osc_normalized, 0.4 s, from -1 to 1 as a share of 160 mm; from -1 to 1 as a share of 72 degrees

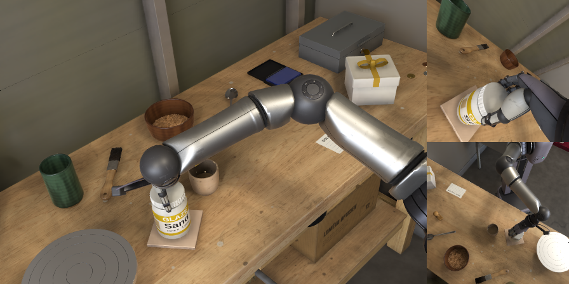R 558 -339 999, 2 -2 -100, 6 -100 2, 65, tips 6 1 105, 19 78 106, 4 80 105, -11 77 102. Camera 419 375 1724, 2 -77 -64, -100 4 -9

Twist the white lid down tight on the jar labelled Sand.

[-0.004, -0.003, 0.078, -0.001, 0.003, 0.005, -0.25, 0.000, 0.000, 0.000, 0.000, 0.000, 0.000, 0.000, 0.000, 0.000, 0.000, 0.000, 0.000]
